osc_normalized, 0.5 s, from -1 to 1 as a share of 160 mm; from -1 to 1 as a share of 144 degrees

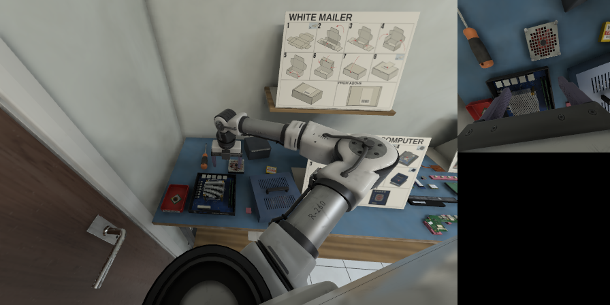R 671 -139 110, 0 0 -100, -34 -94 0, 96. Base. Head -16 45. Camera 248 -23 621, 68 -20 -71, -28 -96 0

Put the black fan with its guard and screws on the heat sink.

[0.297, -0.359, -0.157, 0.001, 0.001, 0.002, -0.74, 0.000, 0.000, 0.000, 0.000, 0.000]
